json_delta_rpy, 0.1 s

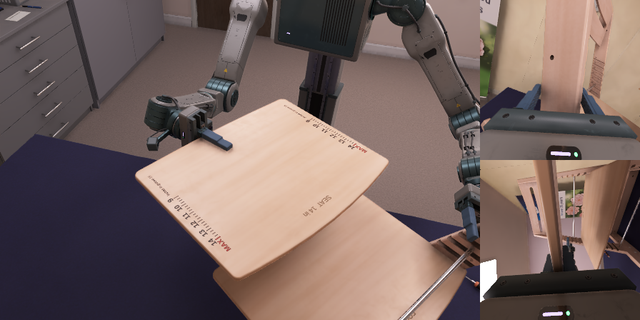R 763 -15 491, 23 97 1, 1 1 -100, 10. L 720 547 428, 99 15 -3, 15 -92 35, 75. Camera 1361 282 1067, -68 -30 -67, -42 91 2

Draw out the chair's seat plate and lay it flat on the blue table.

{"right": {"position": {"x": -6.5, "y": -22.1, "z": -7.0}, "rotation": {"roll": -0.1, "pitch": 0.0, "yaw": -0.3}, "grip": 0.00}, "left": {"grip": 0.59}}
